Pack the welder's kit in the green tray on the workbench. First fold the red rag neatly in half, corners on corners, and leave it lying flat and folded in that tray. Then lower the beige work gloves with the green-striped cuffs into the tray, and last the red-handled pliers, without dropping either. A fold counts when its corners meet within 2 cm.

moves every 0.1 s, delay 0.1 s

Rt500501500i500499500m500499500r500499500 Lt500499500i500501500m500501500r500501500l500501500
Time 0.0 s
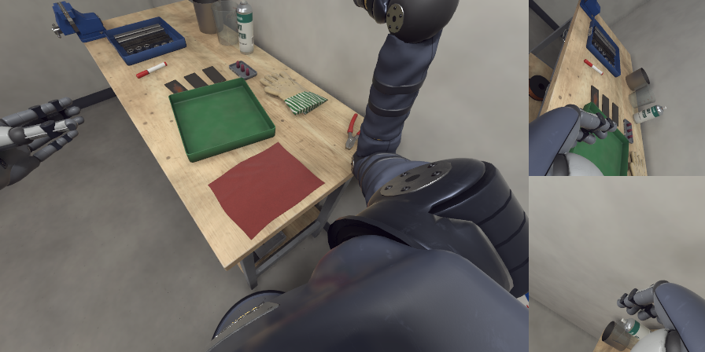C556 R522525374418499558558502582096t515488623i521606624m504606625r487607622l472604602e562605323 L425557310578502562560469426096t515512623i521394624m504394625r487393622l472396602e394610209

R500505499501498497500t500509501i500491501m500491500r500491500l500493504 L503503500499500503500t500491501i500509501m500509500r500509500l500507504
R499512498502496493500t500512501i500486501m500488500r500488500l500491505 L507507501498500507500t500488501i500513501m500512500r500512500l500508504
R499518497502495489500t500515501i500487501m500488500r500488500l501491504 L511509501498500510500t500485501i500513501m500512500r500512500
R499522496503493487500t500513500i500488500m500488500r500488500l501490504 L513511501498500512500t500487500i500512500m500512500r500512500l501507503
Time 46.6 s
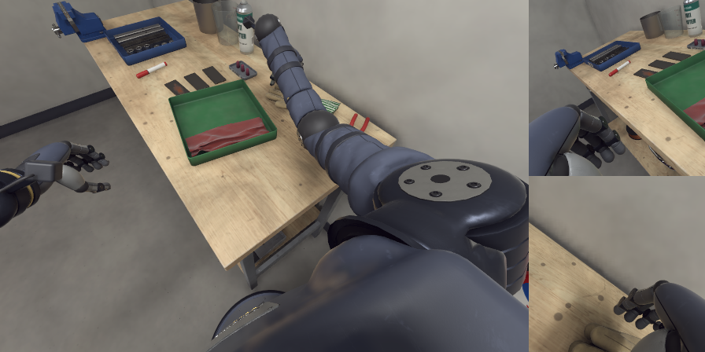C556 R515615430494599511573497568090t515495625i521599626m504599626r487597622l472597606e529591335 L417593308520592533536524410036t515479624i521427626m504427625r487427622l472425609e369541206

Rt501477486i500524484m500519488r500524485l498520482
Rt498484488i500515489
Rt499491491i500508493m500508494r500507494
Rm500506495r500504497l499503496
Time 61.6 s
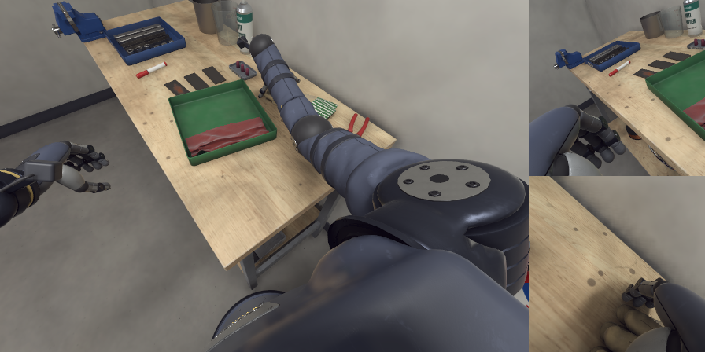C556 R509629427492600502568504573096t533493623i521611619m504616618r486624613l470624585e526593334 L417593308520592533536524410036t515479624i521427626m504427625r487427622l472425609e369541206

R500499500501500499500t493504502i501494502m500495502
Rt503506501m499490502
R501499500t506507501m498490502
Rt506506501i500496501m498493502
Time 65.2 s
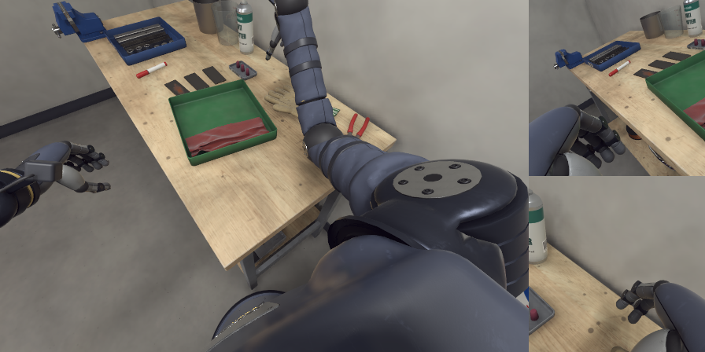C556 R508591423466591522555500584069t521514624i523601622m501593621r486624613l470624585e533597332 L417593308520592533536524410036t515479624i521427626m504427625r487427622l472425609e369541206

Rt500502500
R500499500t499496501i500501501m501502501r500491504l500499501
Rt497488501i501502502m502506502r501455506l501483515
Rt496480500i501505501m504510503r503423480l505442518
Rt496479498i501500502m504507502r504435455l508422489
Rt497486498m503506502r501468451l507441457
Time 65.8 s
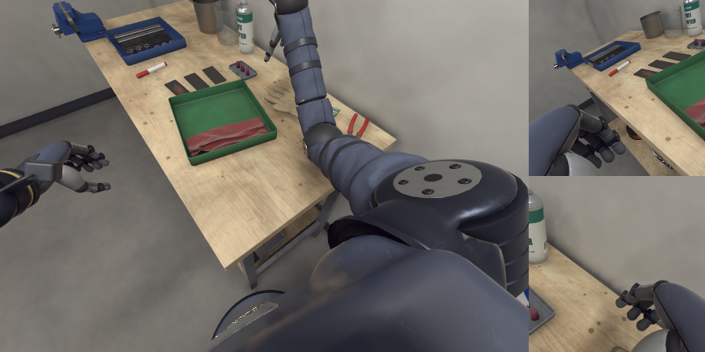C556 R508591423466591522555500584085t518502625i523605624m503600624r488572616l472598605e533597332 L417593308520592533536524410036t515479624i521427626m504427625r487427622l472425609e369541206

Rt498493498i500500501r501493473l503477461
hold
Rr501500498
Rr500500499l501500498
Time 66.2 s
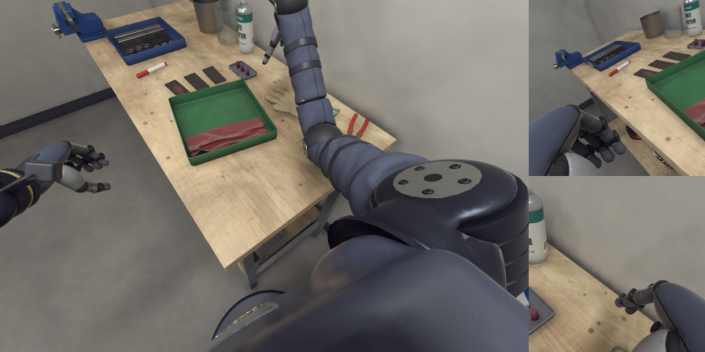C556 R508591423466591522555500584096t515488623i524604625m506606626r490540567l479538563e533597332 L417593308520592533536524410036t515479624i521427626m504427625r487427622l472425609e369541206

Rr500500499
Rl500500498
Rl500500498
R500500500
hold
Rl500501499
R501501500
R510507498496501498500
R520515495492501497500
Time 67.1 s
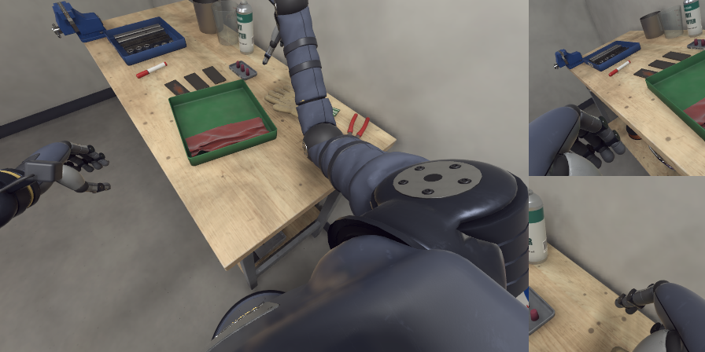C556 R508591423466591522555500584096t515488623i524604625m506606626r490540566l479539560e533597332 L417593308520592533536524410036t515479624i521427626m504427625r487427622l472425609e369541206

R528522494489502496500e516500501
R532525493487502495500
R534527492486501495500
R536528492485502495500
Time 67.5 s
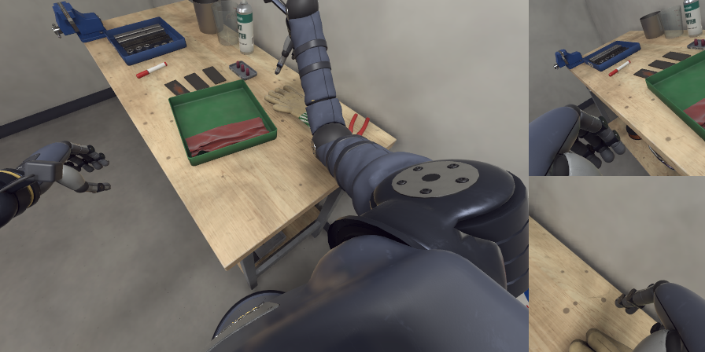C556 R520600420472596508557510582096t515488623i524604625m506606626r490540566l479539560e539598332 L417593308520592533536524410036t515479624i521427626m504427625r487427622l472425609e369541206

R535529492485502494500
R532530493486502494500
R521526495491501496500
R509519498
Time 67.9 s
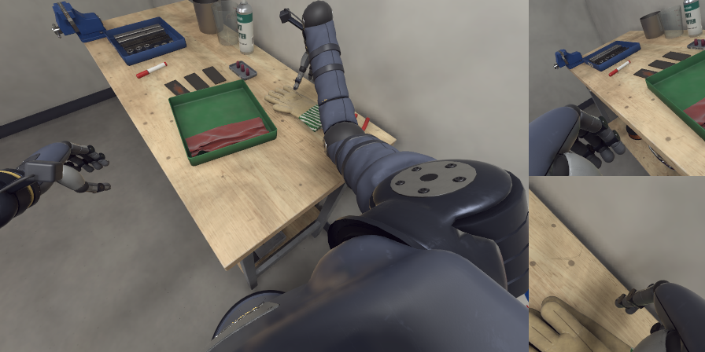C556 R535614416480597487560523576096t515488623i524604625m506606626r490540566l479539560e545597332 L417593308520592533536524410036t515479624i521427626m504427625r487427622l472425609e369542206

R503516499
R501516499500500500500
R499515499
R498514498
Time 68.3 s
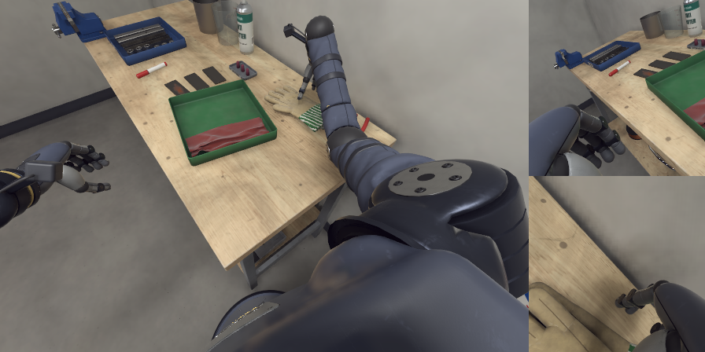C556 R538622415481597484561524576096t515488623i524604625m506606626r490540566l479539560e547599331 L417593308520592533536524410036t515479624i521427626m504427625r487427622l472425609e369542206

R496510495
R493503492
R492501490500500500500
R493501491
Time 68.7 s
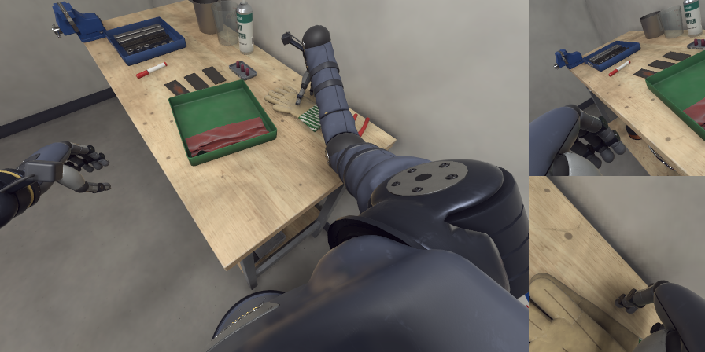C556 R536626413481597485561524576096t515488623i524604625m506607625r490540566l479539560e546603328 L417593308520592533536524410036t515479624i521427626m504427625r487427622l472425609e369542206

R495502494502500499500
R497503497503500498500
R498502498502500498500i500502499
hold
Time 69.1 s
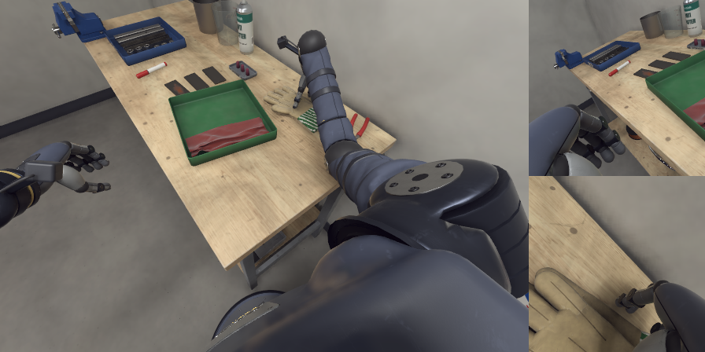C556 R534626411483598488562520576096t515488623i524605625m506607625r490540566l479539560e546606325 L417593308520592533536524410036t515479624i521427626m504427625r487427622l472425609e369541206

Rm501499500
hold
Rm501499500
Ri501503499m500499500
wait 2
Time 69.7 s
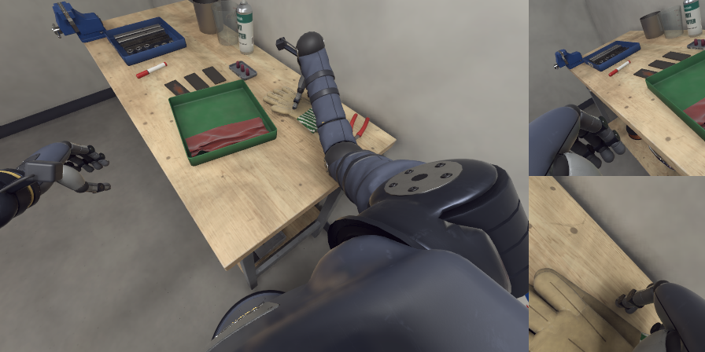C556 R534626411484598488562519576096t515488623i524605625m507606625r490540566l479539560e546606325 L417593308520592533536524410036t515479624i521427626m504427625r487427622l472425609e369541206

Ri500501500
Ri499499500
hold
hold
hold
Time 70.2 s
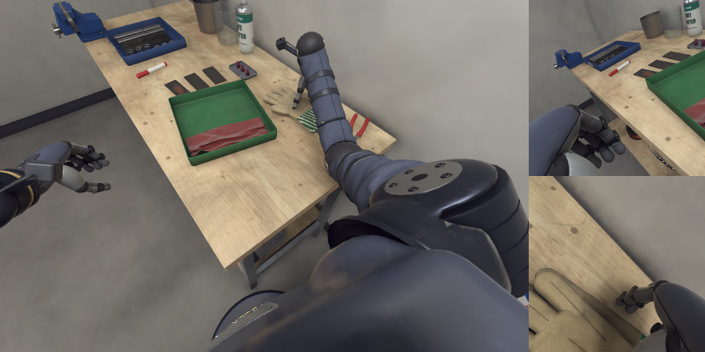C556 R534626411484598488562519576096t515488623i523606624m507606625r490540566l479539560e546606325 L417593308520592533536524410036t515479624i521427626m504427625r487427622l472425609e369541206

hold
hold
hold
hold
Rm499500500
hold
hold
hold
hold
hold
Rm500500501
hold
hold
hold
hold
hold
hold
hold
Rm500501499
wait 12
Rm500501500
hold
Rm500501501
hold
hold
hold
hold
hold
hold
Rm500501499
hold
hold
hold
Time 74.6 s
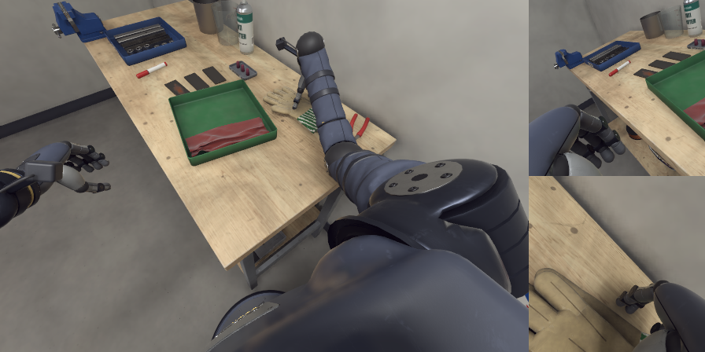C556 R534626411484598488562519576096t515488623i523606624m506606625r490540566l479539560e546606325 L417593308520592533536524410036t515479624i521427626m504427625r487427622l472425609e369542206

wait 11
Rm501500500
hold
hold
R500501501t500513502i500489502m500493501
R500501502t500518501i500484501m499487500
R499499502t500516501i500486500
R500498501502500499500t500515501i500501500m500494500
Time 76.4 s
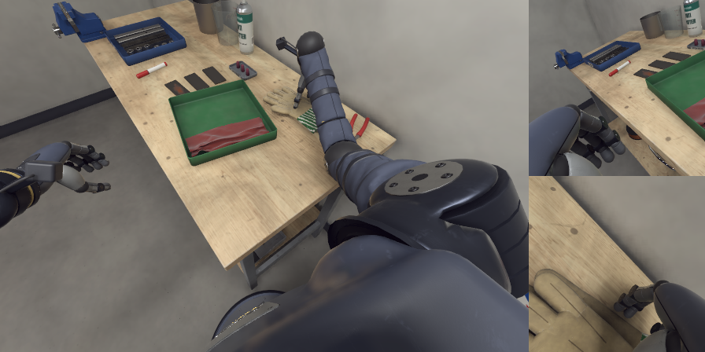C556 R534626411484598488562519576085t515497624i523597625m506598625r490540566l479539560e546606326 L417593308520592533536524410036t515479624i521427626m504427625r487427622l472425609e369542206

R499499499504500497500t500508501i500496501
R499497499505500496500t501523500i500488501m500491500r500500497l500500498
R499496499506500495500t503538496i499479501m500482499l501500497
R498497498507500494500t503538493i499479500m499481498r500500497
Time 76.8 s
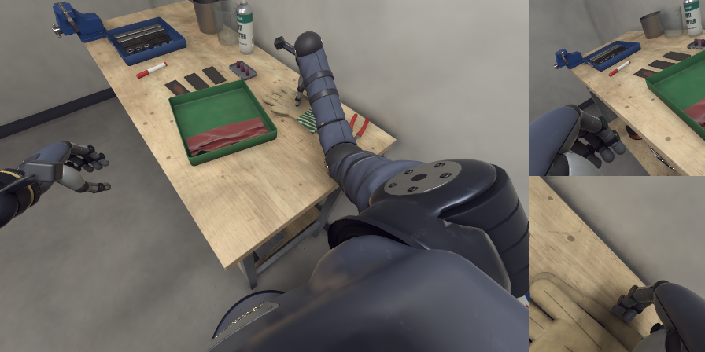C556 R534624412489599496563510577052t515521624i523587626m506588625r490540564l479539558e547607325 L417593308520592533536524410036t515479624i521427626m504427625r487427622l472425609e369542206

R497497497507500493500i499478498m499481497r500500497l501501497
R498496498508500493500t501515495i499480497m500484497r500500497
R498496498507499494500t500506498i500484497m500487498r500500497l500500498
R498495498505499496500t499499500i500491498m500493499r500501497l500500498
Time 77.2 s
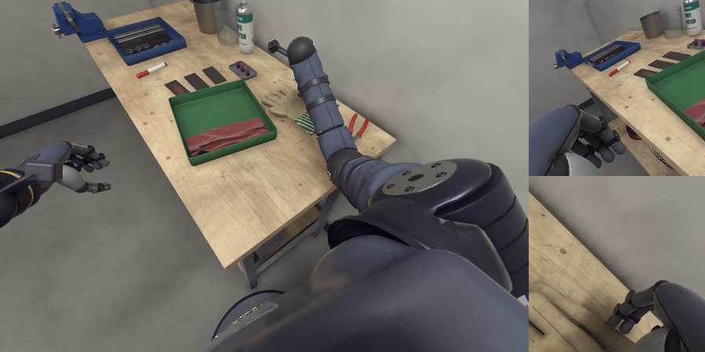C556 R534621412498600506563497578025t517536621i523575626m506576624r490540561l479540555e548609323 L417593308520592533536524410036t515479624i521427626m504427625r487427622l472425609e369542206

R498494498504500496500t499493502i500497499m500499500l500500498
R498492498505500496500t499495502i500497500m500499501l500501498
R498491498504500497500t499483503i500509501m500509501r500501499
R499491498503500498500t499484502m500507501r500499507l500499506
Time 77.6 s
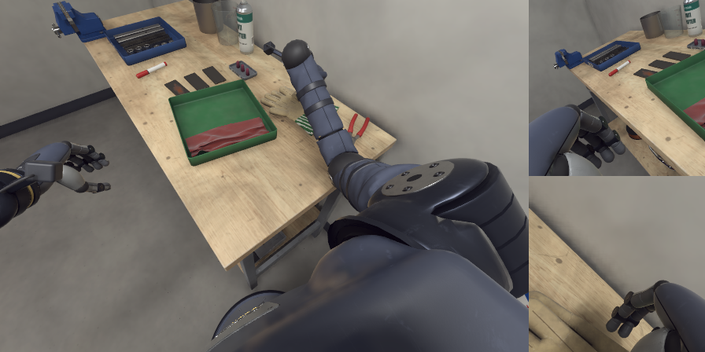C556 R534618411504599513562488577026t515530623i523569625m506572624r490541558l478541553e549610321 L417593308520592533536524410036t515479624i521427626m504427625r487427622l472425609e369541206

R500494499502500499500t500483501i500512501m500510501
hold
hold
Rr500500501l501500501
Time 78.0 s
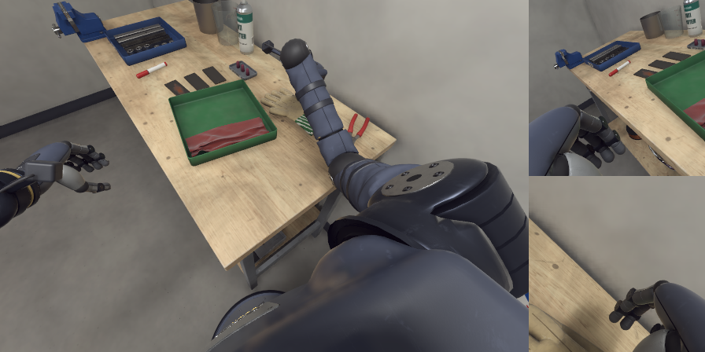C556 R533616411505599515562485577056t515512624i523582626m506583626r490540565l478539559e549610321 L417593308520592533536524410036t515479624i521427626m504427625r487427622l472425609e369541206

hold
R499499500500496499500t500491500i500509500m500508500
R498499500500491498500t500483500i500517500m500517500
R497500499500488498500t500483500i500516500m500516500
R497500499500486497500i500509499
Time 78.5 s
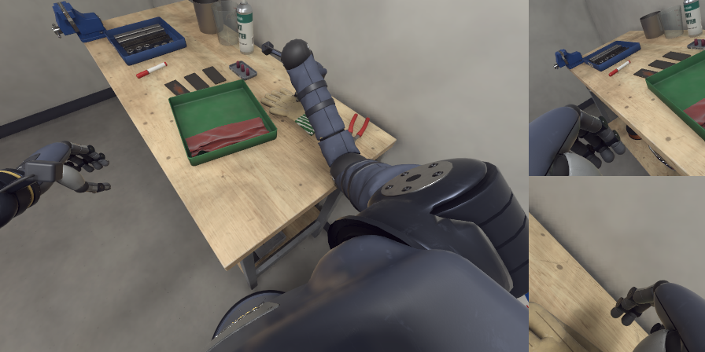C556 R533616411506599515555484582084t515498625i524597626m506596626r490540566l479539559e552611320 L417593308520592533536524410036t515479624i521427626m504427625r487427622l472425609e369541206

R497499499500484497500
R496499500500483497500
R496499500500483496500
R496499500500483496500
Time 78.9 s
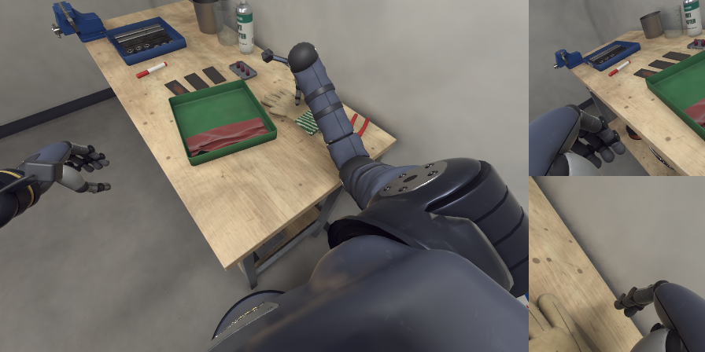C556 R531616411507598517532482593095t515492624i524602625m506601626r490540566l479539559e558611318 L417593308520592533536524410036t515479624i521427626m504427625r487427622l472425609e369541206

R496499499500483497500
R497499499500483497500
R497499500500482497500
R496499500500482497500
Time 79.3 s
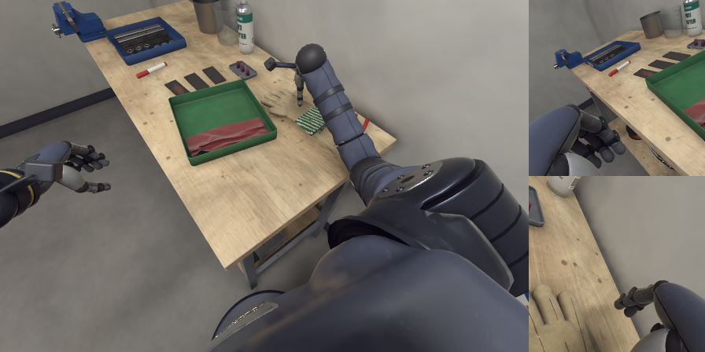C556 R530615410508598518508481598095t515492624i524602625m506601626r490540566l479539559e562610317 L417593308520592533536524410036t515479624i521427626m504427625r487427622l472425609e369542206

R496500499500483497500
R496500499500483496500
R496499500500483496500
R496499500500483497500
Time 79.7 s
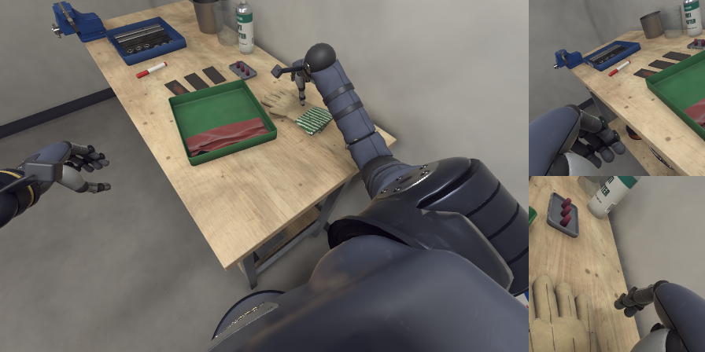C556 R528615410509597521477482596095t515492624i524602625m506601626r490540566l479539559e569607317 L417593308520592533536524410036t515479624i521427626m504427625r487427622l472425609e369542206

R496499499499482497500
R497499500499482497500
R497499500500483497500
R496499499500483497500
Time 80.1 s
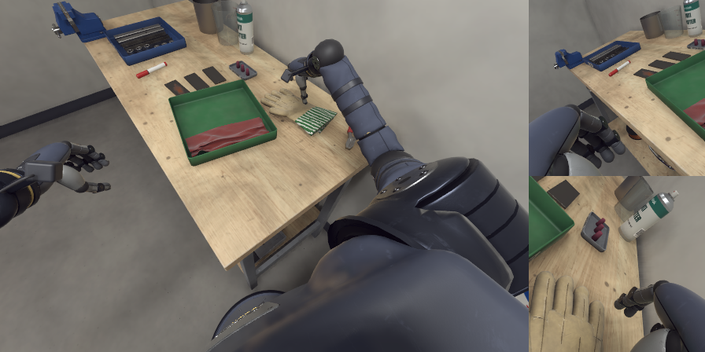C556 R526615410508597522454484587095t515492624i524602625m506601626r490540566l479539559e573604318 L417593308520592533536524410036t515479624i521427626m504427625r487427622l472425609e369542206

R496500499500483496500
R496499500500483497500
R497499500500482497500
R497499500500482496500
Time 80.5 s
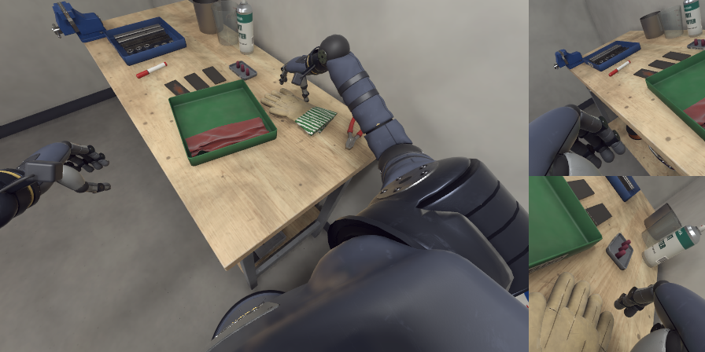C556 R524615410507597524432487572095t515492624i524602625m506601626r490540566l479539559e576600320 L417593308520592533536524410036t515479624i521427626m504427625r487427622l472425609e369542206

R496499500500483496500
R496499500500483497500
R496500499499483497500
R497499499500483497500
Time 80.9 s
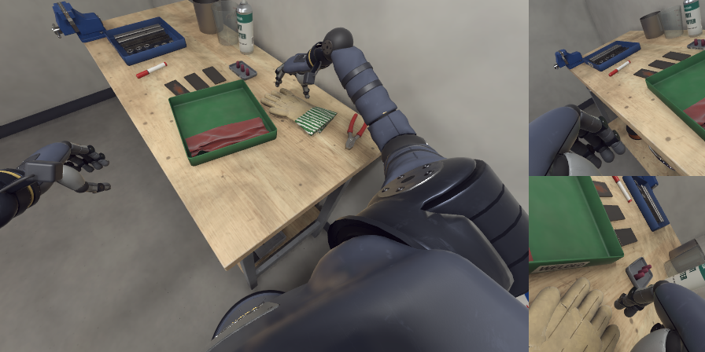C556 R522614410506596526413492548095t515492624i524602625m506601626r490540566l479539559e576595324 L417593308520592533536524410036t515479624i521427626m504427625r487427622l472425609e369541206

R497499500500482496500
R497500500500482496500
R497502500498483497500
R497505500497484498500
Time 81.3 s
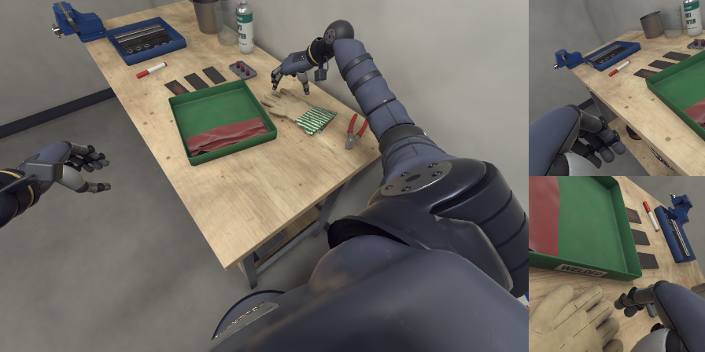C556 R521614410505596527403497526095t515492624i524602625m506601626r490540566l479539559e574593327 L417593308520592533536524410036t515479624i521427626m504427625r487427622l472425609e369541206

R498510501494486500500
R500516501490487501500
R500515501491490502500
R499512500495495501500
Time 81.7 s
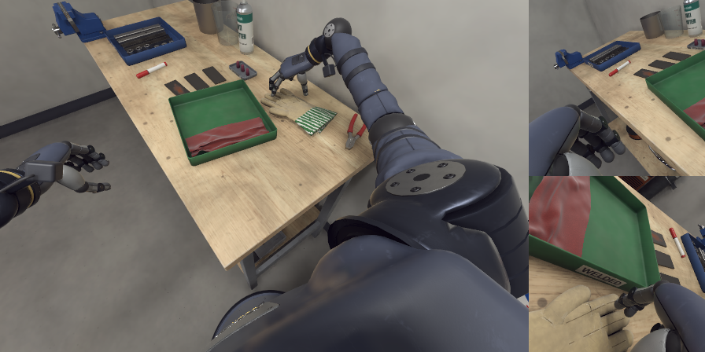C556 R520619410500598518400499503095t515492624i524602625m506601626r490540566l479539559e568589332 L417593308520592533536524410036t515479624i521427626m504427625r487427622l472425609e369542206

R500509500
R500507500500500500500
R501505499500502500500
R502502497500505500500
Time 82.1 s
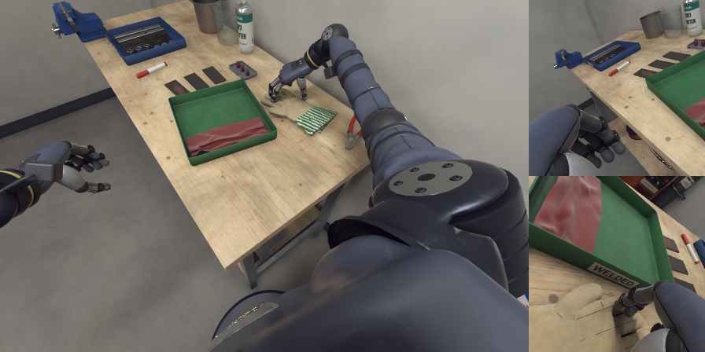C556 R520623410498599514400498499095t515491624i524602625m506601626r490540566l479539559e565589333 L417593308520592533536524410036t515479624i521427626m504427625r487427622l472425609e369541206

R504502495499509500500
R507502493498512500500m500500499
R508502490498514500500
R508502489499515500500t504500500
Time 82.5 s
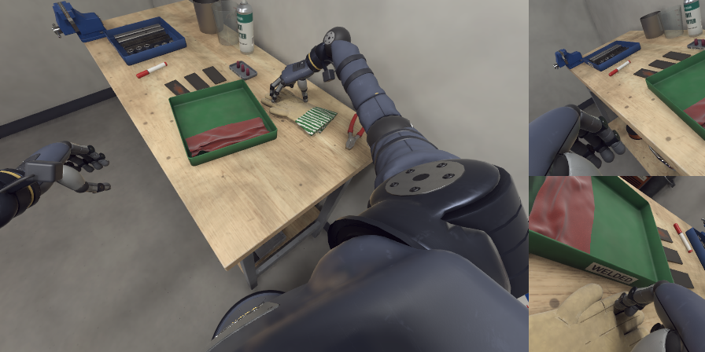C556 R522623408499599513401498511096t512492624i523602625m506602625r490540566l479539559e569591330 L417594308520592533536524410036t515479624i521427626m504427625r487427622l472425609e369542206

R508502488499515500500
R508502488498514500500t506500501
R506502489498512501500i501498501m500500501
R506502490499511501500
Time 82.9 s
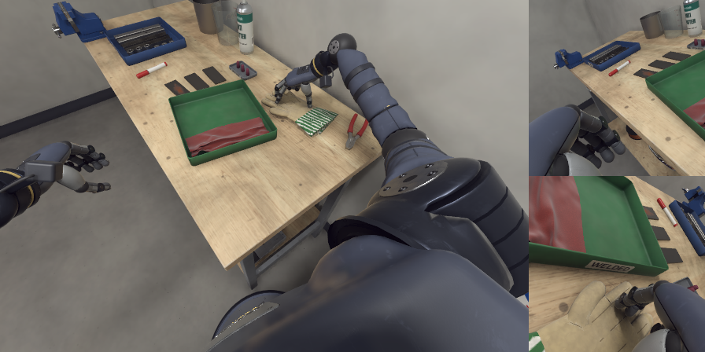C556 R525623403502599511406498534095t513492624i523603625m506602625r490540566l479539559e579595322 L417593308520592533536524410036t515479624i521427626m504427625r487427622l472425609e369542206

R504502493499507500500t506499500
R502502496499503500500
Rt506498500
Ri499499500
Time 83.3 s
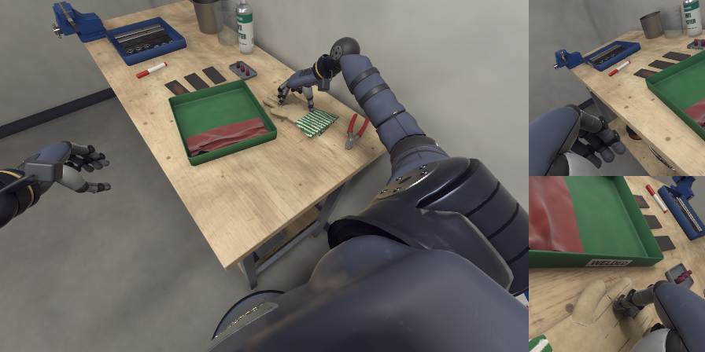C556 R526623401503599510409498541094t515493624i524602626m506602626r490540566l479539559e581596321 L417593308520592533536524410036t515479624i521427626m504427625r487427622l472425609e369542206

Rt505498500
R501504499t504498500i499501500
R501507499t500504501m500498500
R501507497499503500500t499510502i500499500m500495500r500501498l500500498
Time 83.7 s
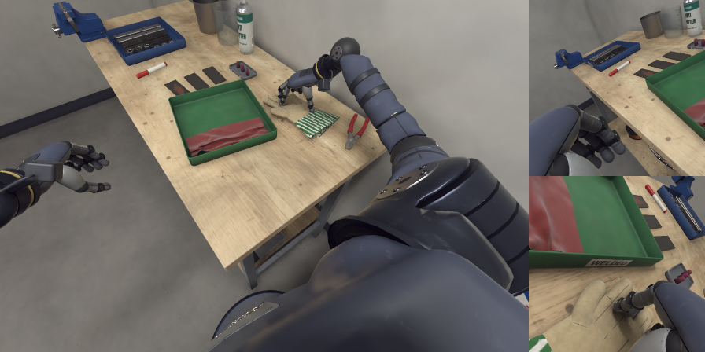C556 R526623401502599510409498541094t516492624i523600626m506602626r490540566l479539559e581596320 L417593308520592533536524410036t515479624i521427626m504427625r487427622l472425609e369542206

R501507494499506500500t500514503i500496501m500493500r500500497
R501507491500509500500t502512503i500497501r500500497l501500497
R501507487500512500500t504507502i500499500m500498500r500500497
R501507483499514500500t507502501i501500500m500501500r500500497l500500498
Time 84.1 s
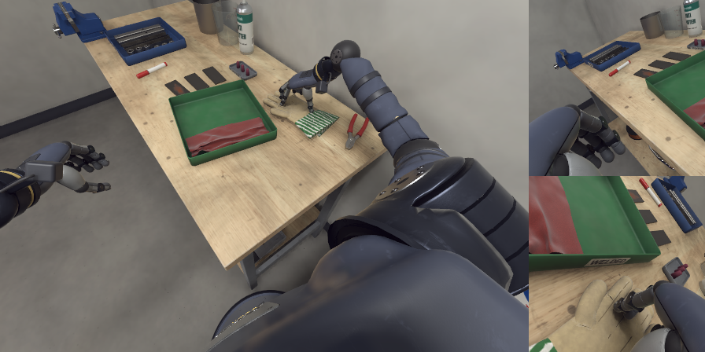C556 R527623399503599511412498548085t508498625i523599626m506597625r490540563l479539557e583597318 L417593308520592533536524410036t515479624i521427626m504427625r487427622l472425609e369542206

R501507481499515500500t509497500i501501499m500502500r500500497l500500498
R502507480499516501500t509495500i501502499m500503500r500501498
R502507480499516501500t509495500i501502499l500501499
R503507481499514501500r499501501l500501501
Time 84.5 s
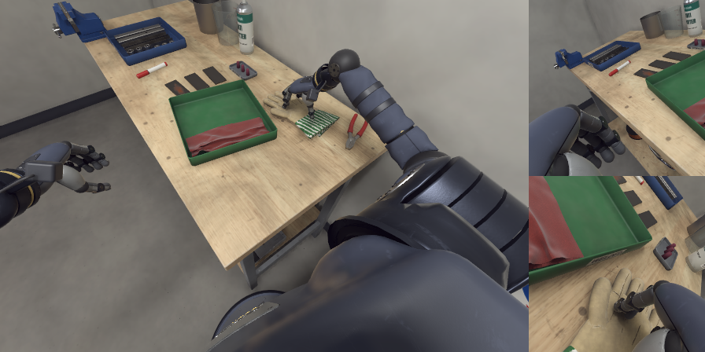C556 R527623392506599510425498566086t506498625i523599626m506599625r491540560l479539554e588600312 L417594308520592533536524410036t515479624i521427626m504427625r487427622l472425609e369542206

R503507482499513501500i501502499r499500502
R502507485499510500500r500500502l500500502
R502507488499507500500
R502507492499504501500r500500501
